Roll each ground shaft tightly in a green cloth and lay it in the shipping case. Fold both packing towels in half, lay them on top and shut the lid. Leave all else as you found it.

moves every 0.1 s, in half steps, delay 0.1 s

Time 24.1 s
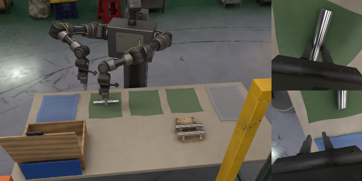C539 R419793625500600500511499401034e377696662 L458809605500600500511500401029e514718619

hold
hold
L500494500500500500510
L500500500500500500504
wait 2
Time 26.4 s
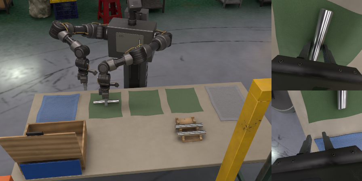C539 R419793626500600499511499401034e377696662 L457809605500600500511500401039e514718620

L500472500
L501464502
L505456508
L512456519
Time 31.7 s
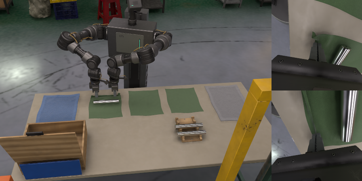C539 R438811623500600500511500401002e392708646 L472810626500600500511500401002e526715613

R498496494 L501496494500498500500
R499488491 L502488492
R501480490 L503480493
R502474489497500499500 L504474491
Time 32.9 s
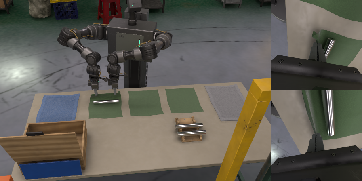C539 R439799615500600499511499401002e394702647 L473799618500600500511500401002e530707613

R503486472 L505488471
R502490470 L505490471
R502492470 L504492469
R503496467e522496490 L504496469
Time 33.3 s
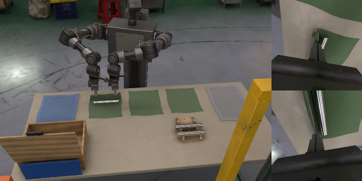C539 R440796609500600500511499401002e397700646 L474796613500600500511500401002e531706613

R504500469 L504500469
R503504467 L504504469
R502510470 L505510471
R502514470 L503514472e497504499
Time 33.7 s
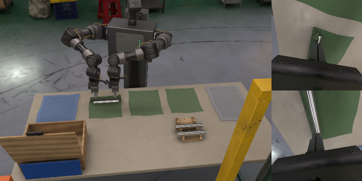C539 R441796603500600500511500401002e401700644 L474796606500600500511500401002e532706613

R502516473 L504518473
R502520477 L504520476
R502524480 L504524481
R502526485 L502526485
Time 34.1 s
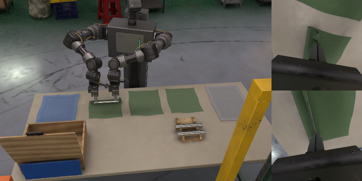C539 R441800598500600500511500401002e405703641 L475800601500600500511500401002e531708613

R501524490 L501524490
R500518496 L501518494
R500512496 L501512497
hold
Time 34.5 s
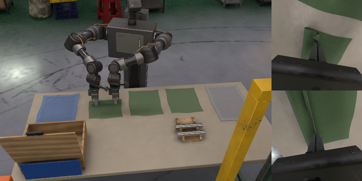C539 R441804596500600500511500401002e406707640 L475804599500600500511500401002e531711612

hold
hold
R501500497500500500510 L501500497500500500510
R500500493500500500520 L502500492500500500520
R501500490 L502500489
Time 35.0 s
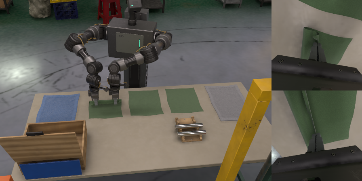C539 R441805595500600499511499401002e407708639 L475805599500600500511500401006e531712612

R502498489 L502498489
R502496492 L502496492
R501496494 L500494493
R501496497
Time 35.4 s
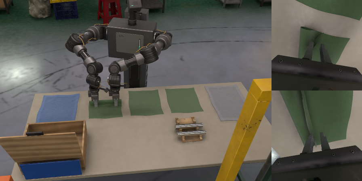C539 R442804593500600500511500401022e408708639 L476804597500600500511500401022e531712612

hold
hold
hold
R500498500500500500503 L499498503500500500503
R500496500 L499496503
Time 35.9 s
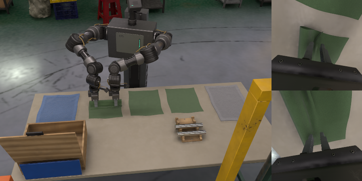C539 R442804593500600500511500401022e409708639 L476804596500600500512500401022e531711612

R501490502500502500507 L499490503500500500507
R500484504 L499484503
R500480507501500502516 L500480507500502500509
R498482515 L498482515
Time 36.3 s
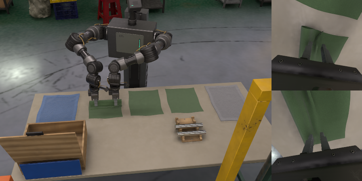C539 R442802593500600500510500401023e408707639 L475802597500600500511500401035e531710612

R499488524500500500515 L497488525500500500507
R498494530 L496494531
R497498533500500500507 L495498534500500500507
R497504533e482494509 L496506531
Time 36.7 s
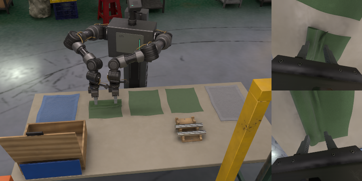C539 R441800598500600500510500401052e405704641 L475800602500600500511500401051e531708612

R498512527e487498506 L498512527
R499522517 L499522517
R500528507 L499528510
R499530503 L499530503
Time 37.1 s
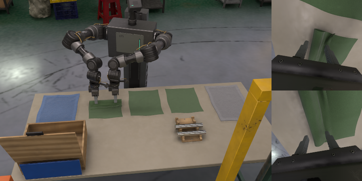C539 R441803602500600500511500401052e403704642 L474803606500600500511500401052e531710612

R500526500 L500526500
R500520500 L500520500e496508500
R501512502 L501514502
R501506502 L500506500
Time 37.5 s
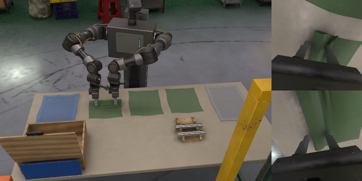C539 R441808602500600500511500401052e402708641 L474808606500600500511500401052e530713612

R500502500
hold
R500500500500500500492 L500500500500500500492
hold
hold
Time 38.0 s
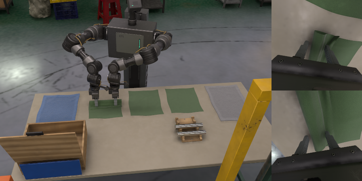C539 R441808603500600500511500401052e402709641 L474808606500600500511500401052e530713612

hold
hold
hold
R500500500500500500492 L501500502500500500492
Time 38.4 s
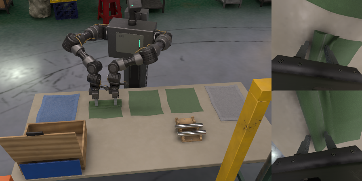C539 R441808603500600500511500401044e402709641 L474808606500600500511500401043e530713612

hold
hold
hold
R500500500500500500490 L500498500500500500464
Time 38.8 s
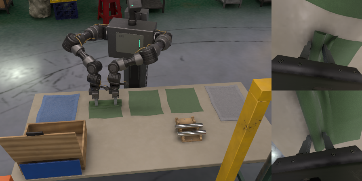C539 R441808603500600500511500401036e402709641 L474808607500600500511500401035e530713612

R500500500500500500490
R500500500500500500490
R500500500500500500490
R500500500500500500490
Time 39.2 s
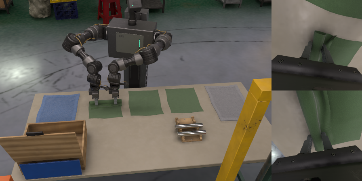C539 R441808603500600500511500401031e402709641 L474808607500600500511500401031e530713612

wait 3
Le495492503
Le489476509
Le486458516
Le481456519
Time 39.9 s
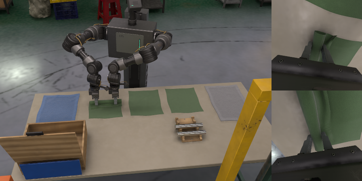C539 R441808603500600500511500401031e403709641 L474808607500600500511500401031e529712612

R500498500 Le485464517
R502496499503502501500 L499494498503500501500
R501490497506502501500 L501490497507500500500
R501484494509500499500 L501482494510500501500
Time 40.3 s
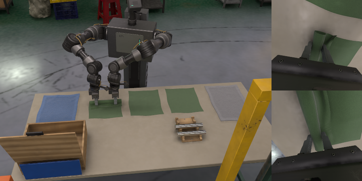C539 R441808603499600502511502401031e403709641 L474808606500600501511501401031e527705615

R501478494512500500500 L501478494511500502500
R502478496515500502500 L501478494515500502500
R502482496518502503500 L502482496517500501500
R502484496521500503500 L501484494520500502500
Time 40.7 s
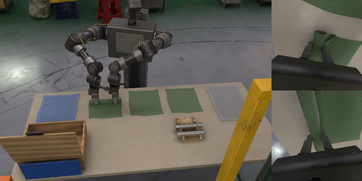C539 R441805601499599511511511401031e407708639 L474805605499599511510511401031e528705615

R501484497521500503500 L501486494521498503500
R501484497521500503500 L501486497521498503500
R501486497521500503500 L501486497521500503500
R501486497521500503500 L502486496523500502500
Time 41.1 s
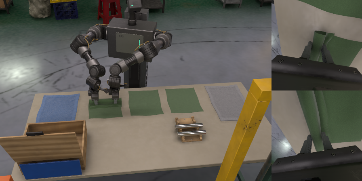C539 R441803600498597525510526404031e417708636 L474803604497597525510525404031e529707614

R501486497521500503500 L502488496523498502500
R502486496520500502500 L502488496522498500500
R501488497514500503500 L502488496520500502500
R501496502500500500500 L501498502500500500500
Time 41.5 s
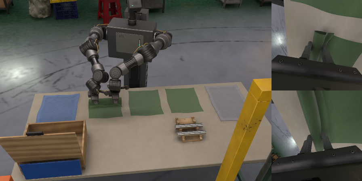C539 R441801599497592539510539408031e433712633 L475801603496592540510540409031e528710614

hold
hold
hold
hold
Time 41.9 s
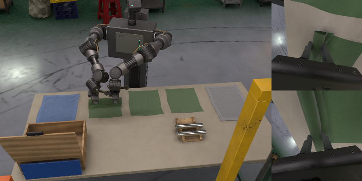C539 R441801600497593537510537408031e433713633 L474801604496592538510538408031e528710613

hold
hold
R499492503500500500500 L499494503497500499500
R499488503497500499500 L501490502496500500500
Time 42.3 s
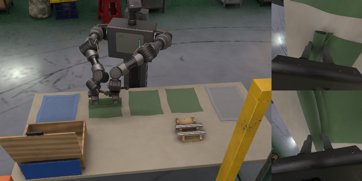C539 R441801599497593537510537408031e432713633 L474801603496592538510538408031e528710614

R501484502496500500500 L502486499493500500500
R500482500493500500500 L501482497492500498500
R500484496490500499500 L500482493489500498500
R500488488487498499500 L501486487485500498500
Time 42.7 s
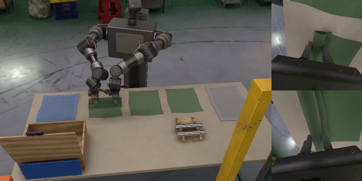C539 R441799599497594533510533406031e429710634 L474799603496594534510534407031e528708614

R502496485490498499500 L503494482485500498500
R504500481493500500500 L504498481489500498500
R504504481493500500500 L506502480492500498500
R503506482493500500500 L503504479493500500500
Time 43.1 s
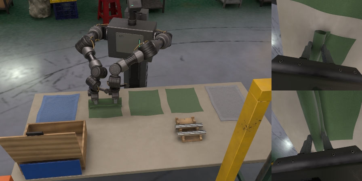C539 R441799596497596527510527404031e426709634 L475799599497597526510526404031e528706614

R501506483494500499500 L502506480493500500500
R503504482496500500500 L503504482494500499500
R504504483496500500500 L504502483494498499500
R504502488 L504502488
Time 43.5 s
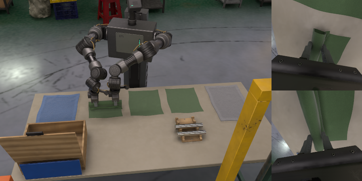C539 R442801592498597523510523403031e427711634 L475801595498598522510522403031e527707615

R501500494497500499500 L502500492
R500496500498500501500
R499496503
L501494502
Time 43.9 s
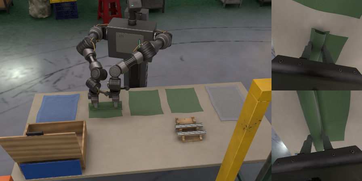C539 R442801590498598521510521403031e427712634 L475801594498598521510521403031e527708615

hold
R500496500 L502494499
R500496496 L501496494497498499500
R501496490497500499500 L501496487
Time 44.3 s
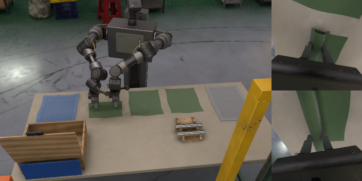C539 R442801590498598521510521403031e428712634 L476801594498598520511521403031e527707615

R502496485496498500500 L504496483497498499500
R503498482496498500500 L503498482497498499500
R503500482 L503500482497498499500
R502502485496500500500 L504500483497500499500
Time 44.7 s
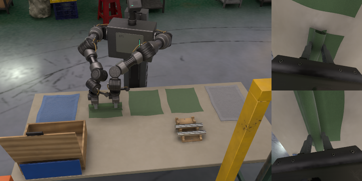C539 R442802587498598519511519402031e430713633 L476802590498598519511519402031e526708615

R501502487 L502500485497500499500
R502500492 L502500492
hold
R500496500 L502496499498498501500
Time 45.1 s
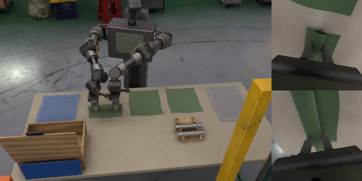C539 R443803584498598518511518402031e432715633 L476803588498598517511517402031e525709615

hold
hold
hold
R501500497497500499500 L501498497497498499500e501510497
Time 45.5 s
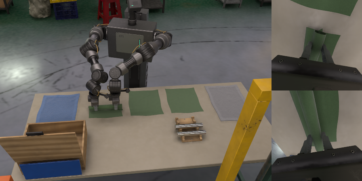C539 R443803584498598517511518402031e433715633 L476803587498599517511517402031e525709615

R502504492496500500500 L502504492e498518497
R501510487493500500500 L503510486494500499500e496518498
R500512486491500501500 L503512486492500498500e494516499
R500514493 L502514492494498499500e494518499
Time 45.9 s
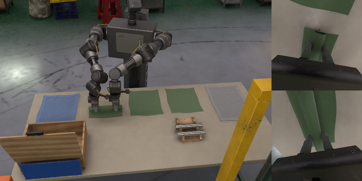C539 R443805582498599514511514402031e432716632 L476805585498599514511514402031e525712614

R499512503500500500500 L501514502500498500500e501512497
R499508513504500500500 L500508512504500500500
R498500523506500501500 L500500522507498500500
R497496528506500501500 L498496527507498500500
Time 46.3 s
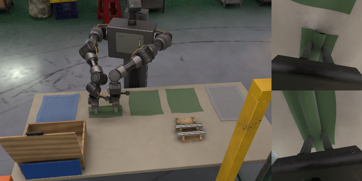C539 R443808582499599514511514402031e431718632 L476808586499599514511514402031e524715614

R497494528508500502500 L498494530508498502500
R497494528508498502500 L498494527507498500500
R498496527508498502500 L500496526507498500500
R497496525506500501500 L499496524507500500500
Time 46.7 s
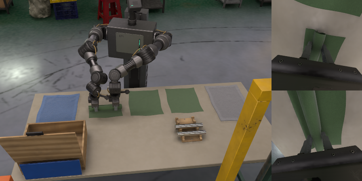C539 R442808587498598519511519403031e430717632 L475807591498598519511519402031e526715613

R498496520504500500500 L500496519
R499494513503500501500 L500494512503498501500
hold
hold
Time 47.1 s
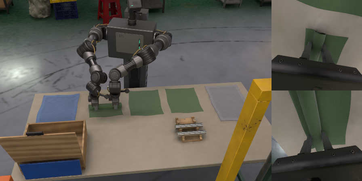C539 R442808591498597522511522403031e428716633 L475807594497598522511522403031e527715613

hold
hold
R498496508 L500494507502500499500
R498494515503500501500 L500494514504500500500
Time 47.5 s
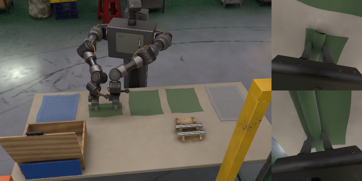C539 R442808591498597522511523403031e428716633 L475807594497597522511522403031e527715613

R497494521506500501500 L500494522
R497494525506498501500 L498494527507498500500
R497494528506498501500 L499494529507498500500
R495494529506500501500 L498496527507500500500
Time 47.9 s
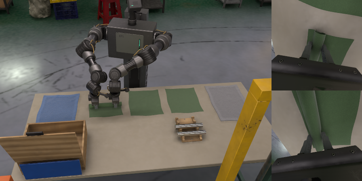C539 R441807595497597526511526404031e426716633 L475807599497597526511526404031e527715613

R497494528 L498496527
R497496528503500501500 L499496529504500500500
R498496530504500502500e478488507 L498496530504498500500
R498496530506500501500e483488506 L499496529
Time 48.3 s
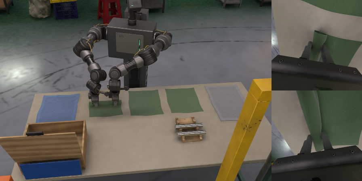C539 R441807600497596528510528405031e422714634 L474807604497596529510529405031e529715612

R497496528e484488505 L498496527504500500500
R497496528 L498496527
R496496527503500501500 L497498525503500501500
R496496524 L499498524503498501500
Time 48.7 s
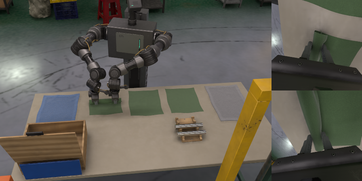C539 R440807606497595530510530405031e418712635 L474807609497595531510531405031e530716612

R499496517503498501500 L500496519
R500496512503498501500 L503496512
R500496507 L502496506502500499500
hold
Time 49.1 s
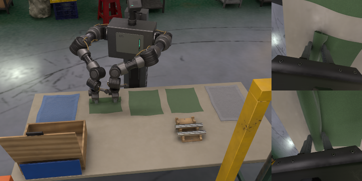C539 R440807609497595532511532406031e415712636 L473807612496595532511532406031e531716611

R499496503
hold
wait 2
L503498501
R501498502 L503500501
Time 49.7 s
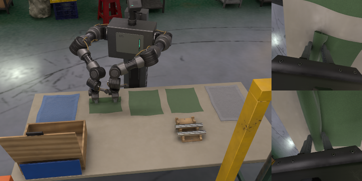C539 R440807609496595532510532406031e415712636 L473807612496595532510533406031e531716611

R501500502
L503500501
R500498500 L502500499
R500500500 L502500499
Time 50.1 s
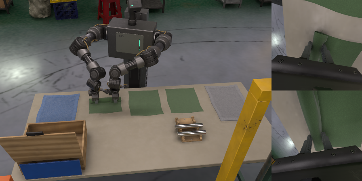C539 R440808609497595532510532406031e415712636 L473808613496594533510533406031e531717611

L503500501
hold
R500500500 L502500499
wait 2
R500496500 L500496500
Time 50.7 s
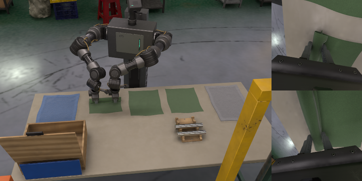C539 R440808609496595532510532406031e416713636 L473808613496594533510533406031e531717611

hold
hold
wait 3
R501500502500500500510 L501500502500500500510
R501500502500500500504 L503500501500500500504
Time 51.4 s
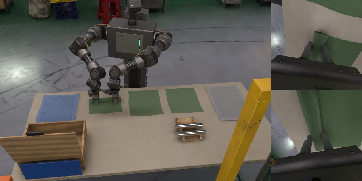C539 R440808609496595532511532406031e416713636 L473808612497595532510533406031e531717611

hold
hold
hold
hold
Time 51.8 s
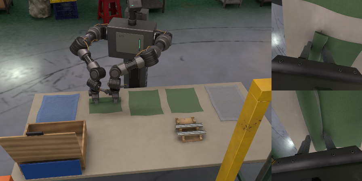C539 R440808609496595532511532406041e416713636 L474808612496595532510533406035e531717611

hold
hold
R501500502500500500505 L498500501500500500505
R500498500 L500498500
L500498500
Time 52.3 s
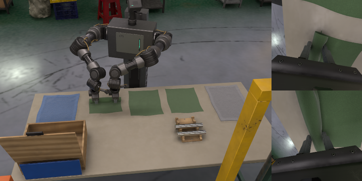C539 R440808609496595532511532406037e416713636 L473808612497595532510533406035e531717611

hold
hold
R500498500 L500498500
R500494500500500500469 L499494498500500500470
R501488497 L500486496497500499500
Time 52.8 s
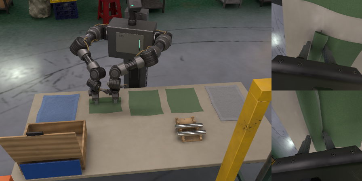C539 R440808609496595532511532406040e416713636 L473808612497594533510533406040e531717611

R500480493497500499493 L502478492494500499491
R502466489493500500500 L502464489493500500500
R503454486490500499512 L509456485490500499513
R503452486489498498500 L526462486486500500500
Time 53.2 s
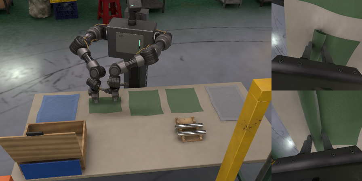C539 R440805607496595530511530405031e415710636 L474803611497595530511530405031e531713611

R501460487487496499500 L545468485483500499500
R501472490485494498500 L559478488482500497500
R502478492482492497503 L564486492483500496500
R500482493481490496500 L567492493485500498500e560472493
